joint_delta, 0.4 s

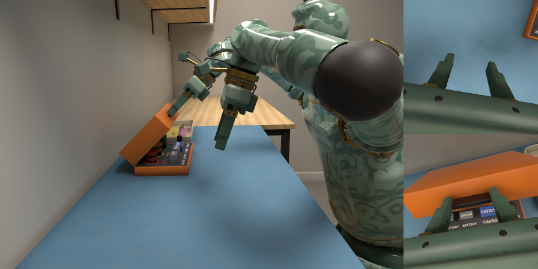R joints 152 16 -104 104 -127 87 -118, 642 -12 943, 70 5 -71, 7 -100 0, 60. L joints 153 59 -95 130 -114 116 -143, 492 236 917, 32 3 -95, 7 -100 -1, 53. Torso joints 70. Base. Camera 467 864 1087, 10 -96 -24, -99 -10 -3

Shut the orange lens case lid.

R496508491587457511585494 L500500500501500500500500 B500500500
